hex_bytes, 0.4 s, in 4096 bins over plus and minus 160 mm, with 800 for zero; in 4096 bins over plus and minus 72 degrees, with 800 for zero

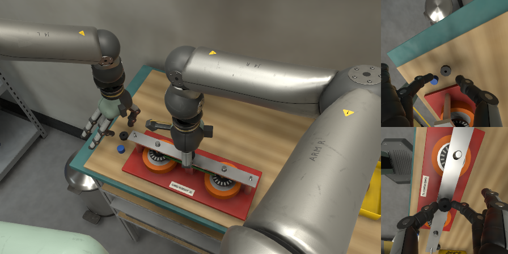R -28 713 425, 0 100 8, 11 -8 99, 23, tips 0 -20 144, 23 79 144, 0 20 147, -23 86 142. L -233 771 551, -7 100 -5, 81 8 58, 44, tips 0 32 145, 23 -103 129, 0 -30 146, -23 -101 131. Base. Camera 838, -3 82 58, 100 4 0

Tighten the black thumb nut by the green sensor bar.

8057FB7FC802811733CE38007D98058007F180280084980E8007EE813800800800800800800A74800800800800800800800800800800800800800800800
